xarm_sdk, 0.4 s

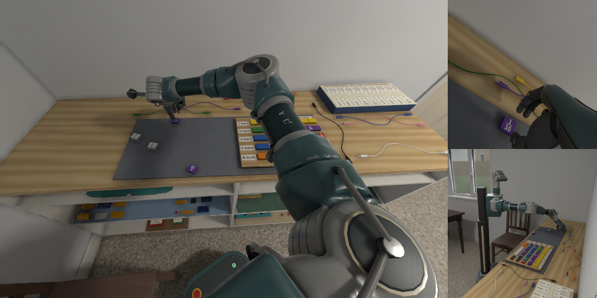R 720 -160 56, 3 -3 -100, 83 -55 4, 33, tips 15 23 124, 24 71 125, 6 71 125, -10 40 66, -21 39 60. Base. Head -32 52. Camera 119 -42 543, 52 -32 -79, -53 -85 0
arm.set_servo_cartesian([720.3, -159.7, 55.6, 177.7, 0.4, 56.4])
arm.set_gripper_position(292)
arm.move_thumb(15.0, 23.1, 123.6)
arm.move_index(23.5, 71.1, 125.0)
arm.move_middle(6.0, 71.1, 125.0)
arm.move_ring(-9.8, 40.2, 65.8)
arm.move_little(-21.5, 38.9, 59.7)
base.move(0.0, 0.0, 0.0)
head.move(-32.0, 52.1)

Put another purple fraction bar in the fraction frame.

arm.set_servo_cartesian([722.7, -157.2, 54.0, 177.5, 0.3, 56.4])
arm.set_gripper_position(294)
arm.move_thumb(15.1, 22.9, 123.6)
arm.move_ring(-9.8, 40.3, 65.1)
arm.move_little(-21.3, 39.0, 59.8)
base.move(-0.1, 0.0, 0.0)
